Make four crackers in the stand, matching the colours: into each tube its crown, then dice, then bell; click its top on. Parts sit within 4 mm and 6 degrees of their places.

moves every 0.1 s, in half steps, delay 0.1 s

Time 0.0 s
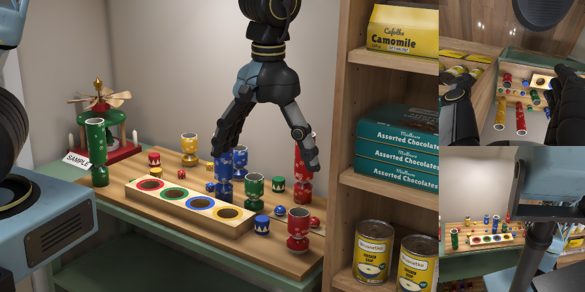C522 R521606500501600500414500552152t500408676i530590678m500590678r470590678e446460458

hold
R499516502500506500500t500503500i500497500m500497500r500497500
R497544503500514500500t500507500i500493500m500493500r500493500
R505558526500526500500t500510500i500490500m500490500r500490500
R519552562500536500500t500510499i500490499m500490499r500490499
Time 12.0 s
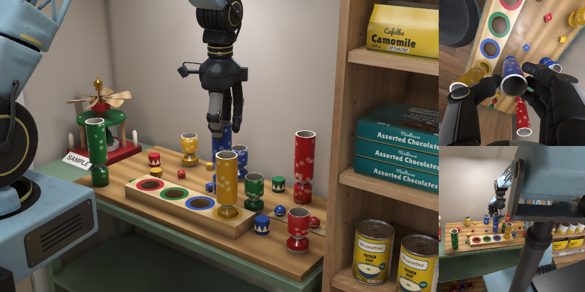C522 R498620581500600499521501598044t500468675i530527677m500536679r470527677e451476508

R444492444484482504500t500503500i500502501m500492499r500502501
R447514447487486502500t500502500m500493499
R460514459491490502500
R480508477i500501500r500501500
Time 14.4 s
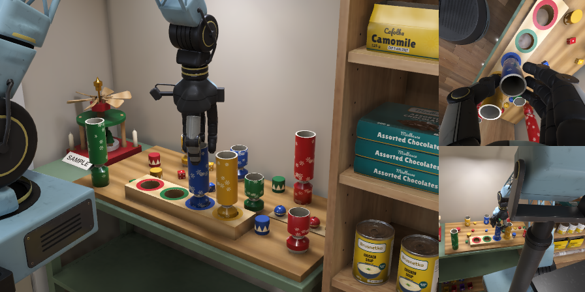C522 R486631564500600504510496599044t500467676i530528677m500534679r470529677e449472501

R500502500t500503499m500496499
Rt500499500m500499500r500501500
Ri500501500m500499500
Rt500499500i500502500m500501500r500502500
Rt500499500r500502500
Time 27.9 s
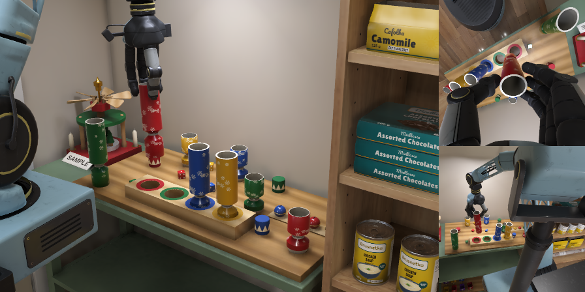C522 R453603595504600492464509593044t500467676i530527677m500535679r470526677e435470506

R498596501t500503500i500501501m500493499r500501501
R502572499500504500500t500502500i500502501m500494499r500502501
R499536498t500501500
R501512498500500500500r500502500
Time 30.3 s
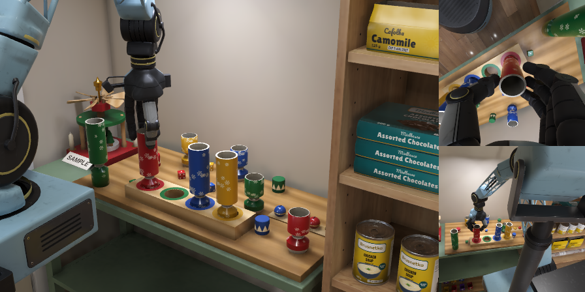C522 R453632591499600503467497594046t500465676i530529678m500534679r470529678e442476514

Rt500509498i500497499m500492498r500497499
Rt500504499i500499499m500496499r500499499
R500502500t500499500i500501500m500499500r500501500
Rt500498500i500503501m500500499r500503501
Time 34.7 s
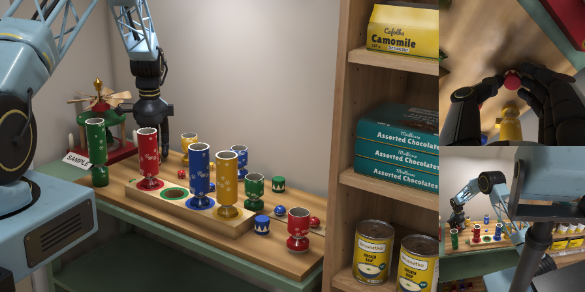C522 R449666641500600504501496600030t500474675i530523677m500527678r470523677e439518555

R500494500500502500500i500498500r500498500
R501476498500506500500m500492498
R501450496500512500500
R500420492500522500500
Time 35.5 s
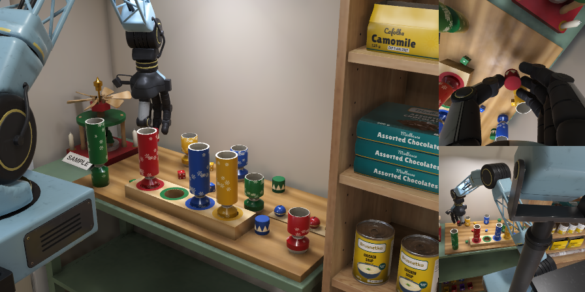C522 R450640635502600505533495594029t500474675i530522677m500527678r470521677e432499543

R505410428498552499500
R507422414498552501500
R505432406498554501500
R507444398498552499500
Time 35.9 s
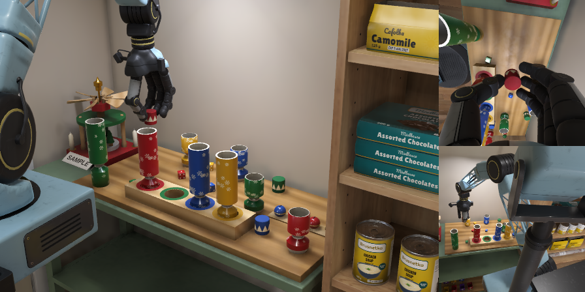C522 R451625621502600504561495579029t500474675i530522677m500527678r470521677e427487532

R506450395498550499500
R506458393498546499500
R509468398498542499500
R506498425496532499500
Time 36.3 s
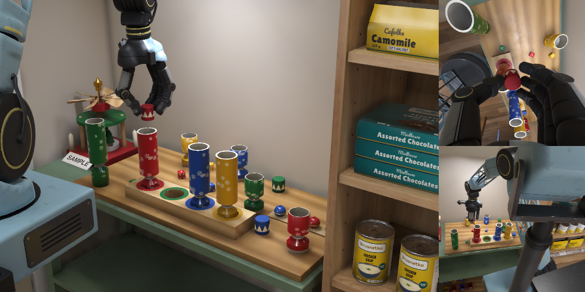C522 R452615597504600504587495550029t500474675i530522677m500527678r470521677e420471512

R503524455496522501500
R501526482
R500512494
R501500498500500500500
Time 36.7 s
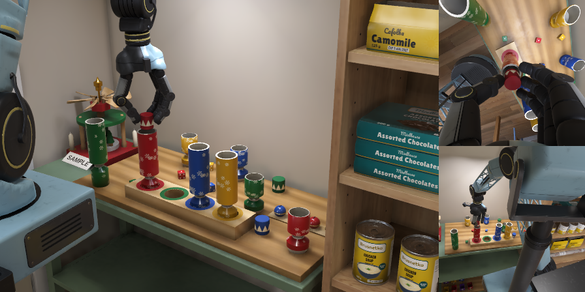C522 R452618591504600502591496541029t500474675i530522677m500527678r470521677e419470511

R500500500
R500502500t500504499m500493499
R499508498t500501500m500498500
R499518498t500499500m500500499
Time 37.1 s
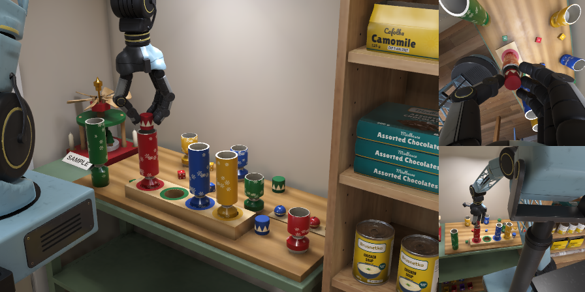C522 R452619591504600502591496541030t500474675i530522677m500527679r470521677e419470512

R498524499i500501500m500500499r500501500
R498522499t500499500i500502500m500501500r500502500
Rt500499500m500501500
R500504500t500497500i500504500m500503500r500504500
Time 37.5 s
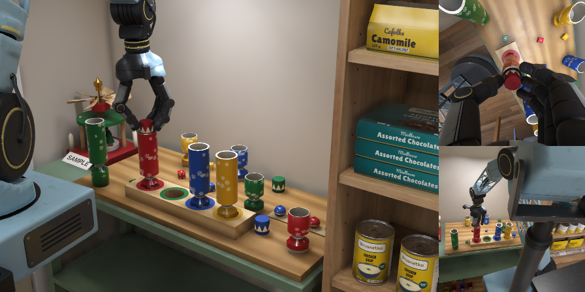C522 R452623591504600502591496541033t500473675i530523677m500529678r470522677e420472514

Rt500493500i500508500m500506500r500509500
Rt500493501i500509501r500510501
Rm500503500
Rt500497500
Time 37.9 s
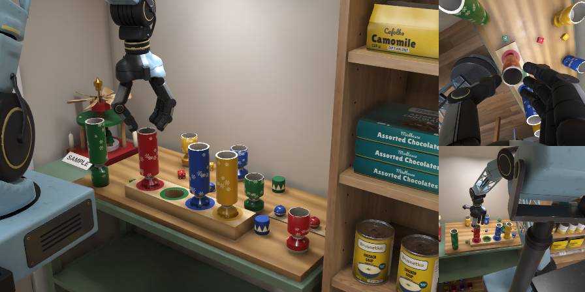C522 R452623591504600502591496541045t500466676i530531678m500534678r470532678e420472514

Ri500502500
R502498501
R509484513500502500500
R522472532
R541482564500506500500
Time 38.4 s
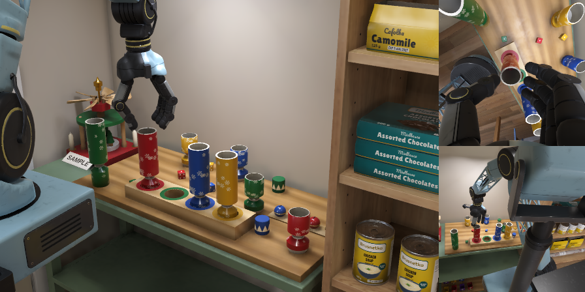C522 R454620594504600502591496540046t500465676i530533678m500534678r470533678e420472514

R559508588499508502500
R565540598499510502500
R559566588499510502500
R543592565500512500500
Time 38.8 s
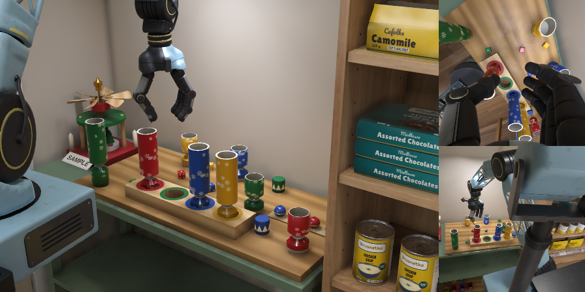C522 R466626612503600500594498534046t500465676i530533678m500534678r470533678e427484530

R531612545502512501500
R517624526502510501500
R510622515502510501500
R504604507502508501500
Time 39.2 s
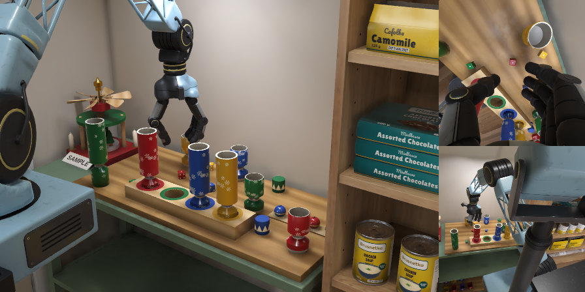C522 R471650619502600499596499527046t500465676i530533678m500534678r470533678e432501545

R501578502
R501540498502502499500
R501514498
hold
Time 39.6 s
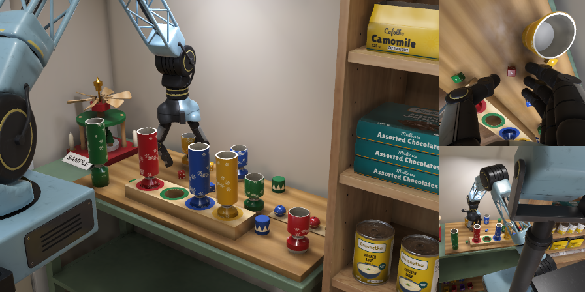C522 R471660619502600500597498525046t500465676i530533678m500534678r470533678e434507549

hold
R499516502t500501500i500498500m500498500r500498500
R496530505t500505500i500495500m500494500r500494500
R496538505t500508500i500492500m500491500r500491500
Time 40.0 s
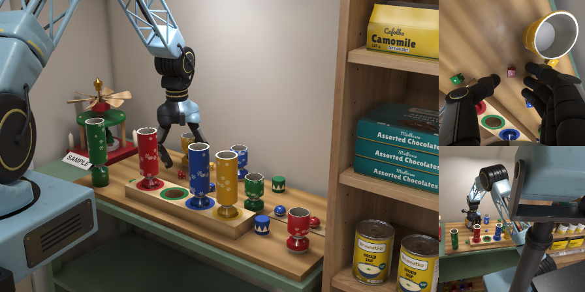C522 R471663620502600500597498525043t500466676i530532678m500532678r470531678e434509551

R497532503t500511500i500490500m500489500r500489500
R498526499t500512500i500489500m500489500r500489500
R500518500t500506500i500495500m500494500r500494500
Rt500505500i500495500m500495500r500496500
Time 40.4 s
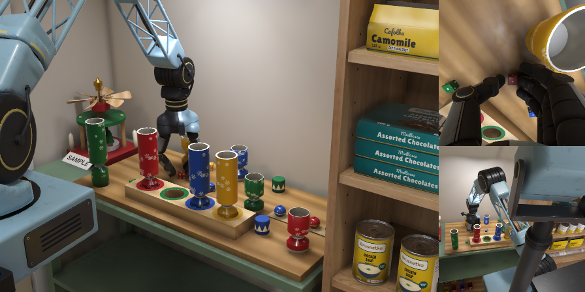C522 R470669620502600500597498525021t500476676i530521678m500521679r470520679e435512553

Rt500501500i500499500m500498500
Rt500504499i500498500m500497499r500497499
Rt500507497i500497499m500495498r500496498
Rt500508497r500496498
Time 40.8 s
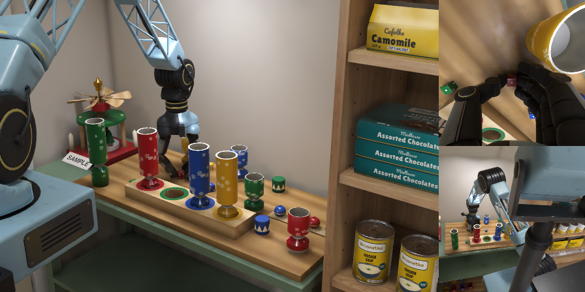C522 R470669620502600500597498525017t500479676i530519678m500519679r470517678e435513553

Ri500496499m500494498r500496499
R500496500500502500500m500493497
R500478500500508500500
R500452500501518498500m500492498
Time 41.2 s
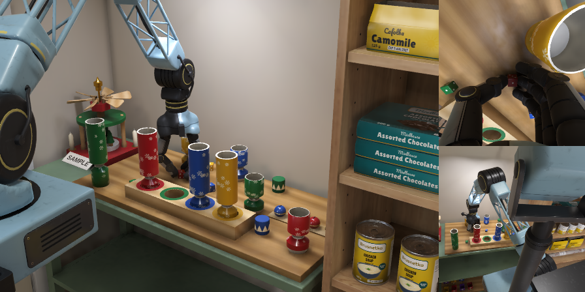C522 R470668620502600500597498522016t500481675i530515677m500520678r470512677e434512553

R499420498501534496500m500492498
R497400495499552496500
R496394493499562496500
R493396489499568496500
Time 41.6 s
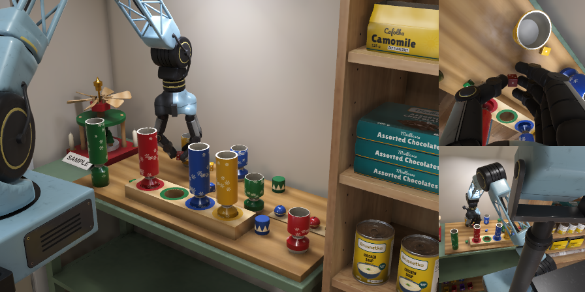C522 R470649619504600500599496490016t500481675i530514677m500520679r470512677e425501547

R489400486498568493500
R487404481496568493500
R481412472495568494500
R476418460495570496500
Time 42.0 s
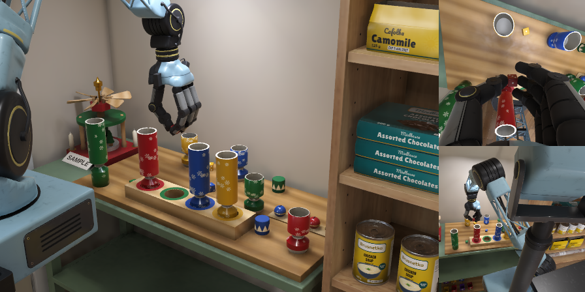C522 R467630615507600496583492444016t500481675i530514677m500520679r470512677e411492540

R465434444495570496500
R453452432493568496500
R447470420493564496500
R448484416495560496500
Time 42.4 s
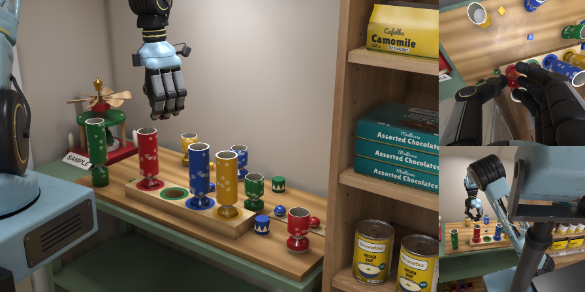C522 R458619602506599490547489413016t500481675i530514677m500520679r470512677e400484531

R459506434494546498500
R475524459494530498500
R489524482496514501500
Rt500505499m500491497
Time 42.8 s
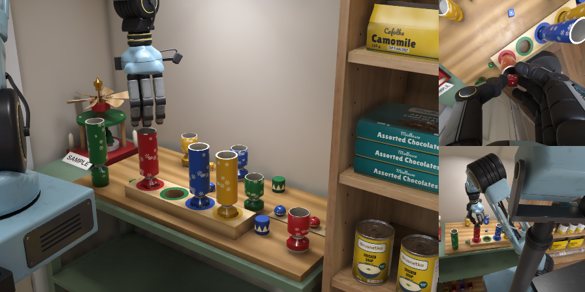C522 R452622592504599487524486404016t500481675i530514677m500520679r470512677e394483528

R501500496500500500500
hold
hold
R504502501t500504499m500493498
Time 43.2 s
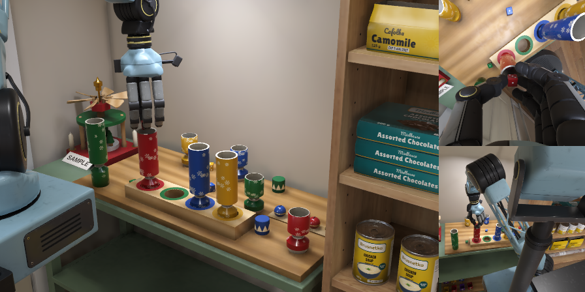C522 R452622592504599487524486404016t500481675i530514677m500520679r470512677e394483528

R508504500t500501499m500498499
R508504500t500499500m500501500
Ri500501500r500501500
Rt500499500i500502500m500501500r500502500
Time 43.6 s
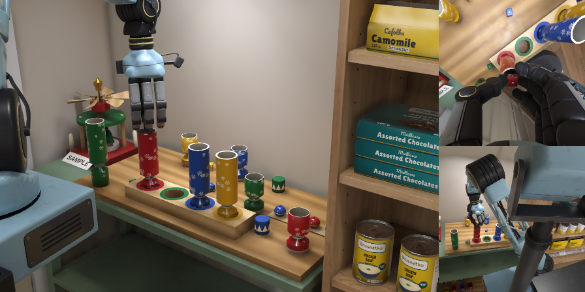C522 R453622592504599487524486404018t500480675i530514677m500521679r470512677e395483529

R500500500t500499500
Rt500496500i500504500m500503500r500504500
Rt500493500i500508500m500506499r500510500
Rt500490500i500512501m500508499r500514501
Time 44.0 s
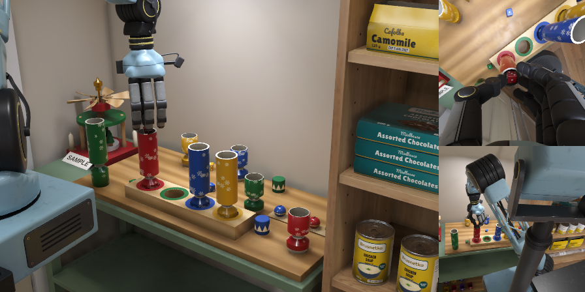C522 R453622592504599487524486404024t500477675i530519677m500524679r470517677e395483529

Rt500491500i500511501r500513501
Rm500504500
Rr500504501
R500494500t500497500i500503500m500502500r500503500
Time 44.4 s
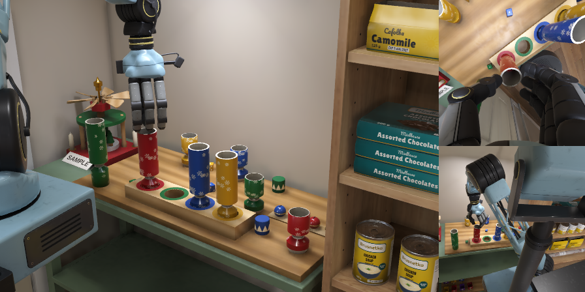C522 R453622592504599487524486404039t500468675i530529678m500530678r470529678e395483529

R500482500t500495500i500506500m500505500r500506500
R500476500t500492500i500509500m500508500r500509500
R500484500t500491500i500509500m500509500r500509500
Rm500506500
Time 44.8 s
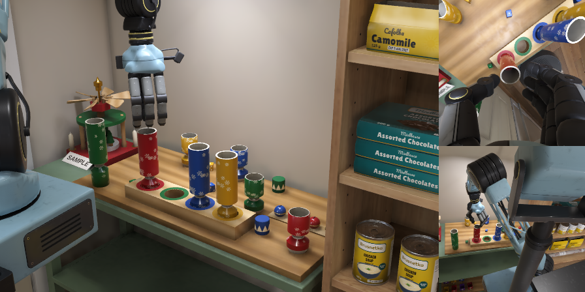C522 R453619592504599487524486404053t500461675i530537678m500537678r470537678e395482527

R500500500
hold
hold
hold
Rt500494502i500509502m500505501r500509502
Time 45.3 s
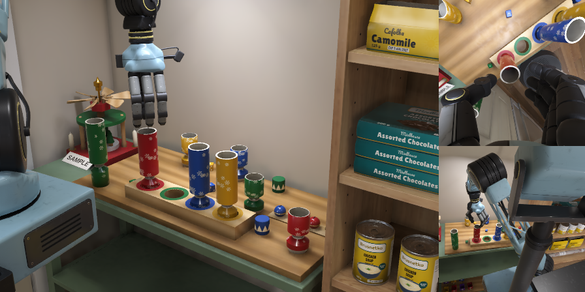C522 R453619592504599487524486404059t500458675i530540678m500540678r470540678e395482527

R500500500t500479505i500527503m500520504r500527503
Rt500465504i500556495m500531503r500558495
Rt500457499i500568482m500541499r500572479
Rt500469497i500548483m500532496
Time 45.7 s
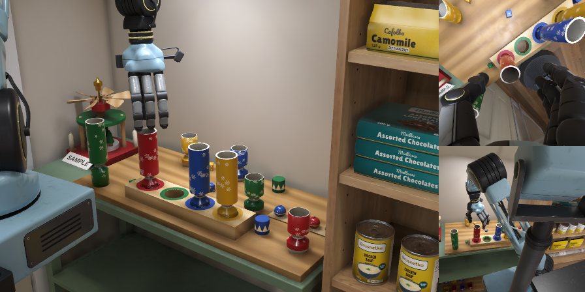C522 R453619592504599487524486404122t500427681i530594676m500572682r470597675e395482527

Ri500530482r500521487
Rt500490497r500509492
Rt500495498i500507494
Rt500499499i500503497m500499500
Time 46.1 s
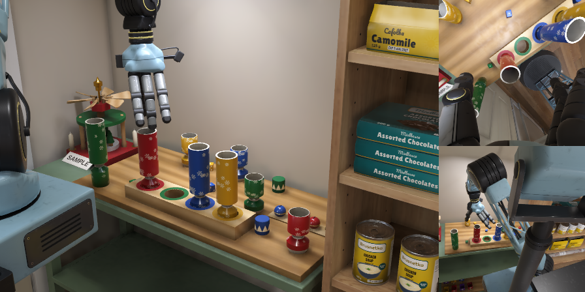C522 R453619592504599487524486404152t500408677i530623659m500590678r470618663e395482527

R508506509500502500500t500505500m500496500
R519514520t500508500m500492500
R533524537502504499500t500509499m500491499
R544530548505506497500t500510499m500490500
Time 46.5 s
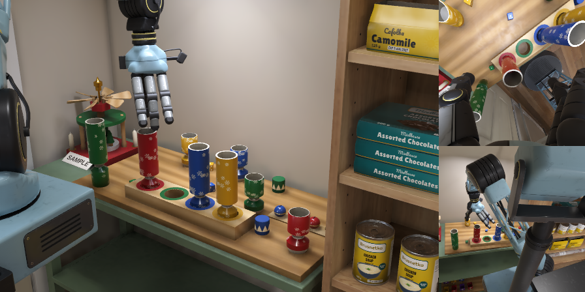C522 R457621596504599487523487404143t500416677i530621660m500582678r470619662e396485532

R553536555506508495500t500509499m500490500
R557540561506510493500t500507500m500490500
R557542563506510493500t500506500m500489500
R557540563508510494500t500506500m500489500
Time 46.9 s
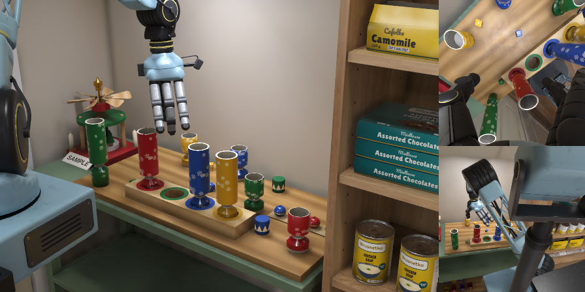C522 R466628607506599489517488402123t500424676i530621660m500571678r470619662e400493540

R557540561509510492500t500507500m500489500
R557540561509510492500t500508500m500489500
R555542562509510492500t500508500m500489500
R555544562509510492500t500508499m500488500
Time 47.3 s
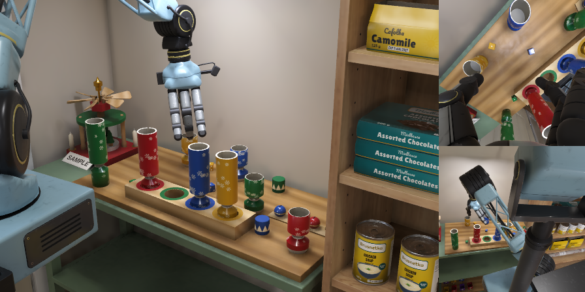C522 R478636619510599493509492401102t500432676i530621660m500557678r470619662e405505551

R552550557507510492500t500509499m500488500
R547558552506508493500t500509500m500488500
R535568537506508493500t500509500m500489500
R522572523506508493500t500510500m500489500
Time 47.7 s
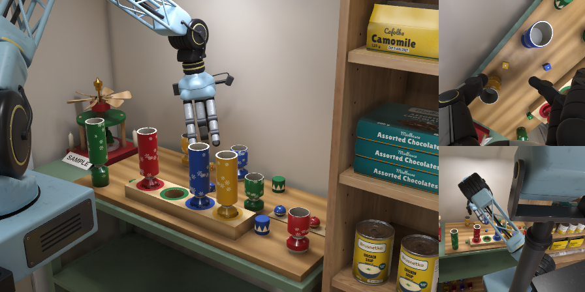C522 R489650631515599496502495400076t500442676i530621660m500541678r470619662e412522561

R508564509506506495500t500509500m500495500
R501550502505504497500t500510500m500495500
R501528498t500510500
R500510500t500512500m500498500
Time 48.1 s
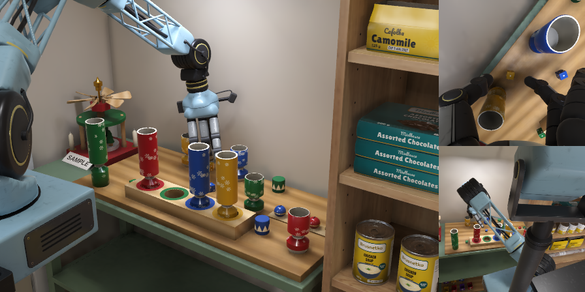C522 R491660633517599498498498400058t500453676i530621660m500534678r470619662e413528565

Rt500503500m500498500
Rt500502500i500502498m500494499r500504496
Rt500502500i500504497m500499500r500506495
R498512501t500506500m500497500
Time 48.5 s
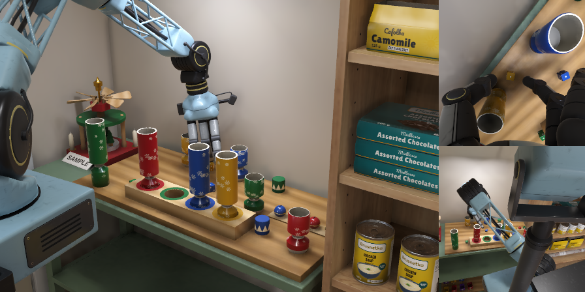C522 R490660633517599498498498400049t500458676i530621660m500530678r470619662e413528565

R499528504t500509500m500495500
R499538504t500511500m500491500
R501534504501500498500t500512500m500489500
R500526500t500512500m500495500
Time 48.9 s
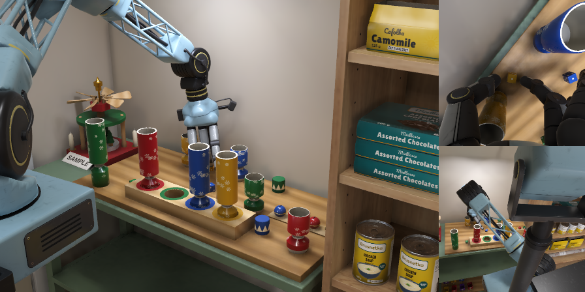C522 R490666634517599498498498400034t500467676i530625657m500525678r470624658e413532566

R500518500t500506500m500495500
R500510500t500506500
Rt500502499m500497499
Rt500506498i500496503m500493497r500498502
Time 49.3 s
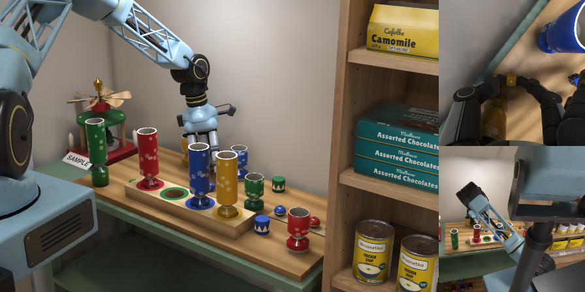C522 R490669634518598498498498400019t500476676i530625657m500519678r470624657e413534567

Rt500508497i500493506m500488496r500494505
Ri500493506r500490508
Rt500507498i500492506
R501498498i500492506r500492506
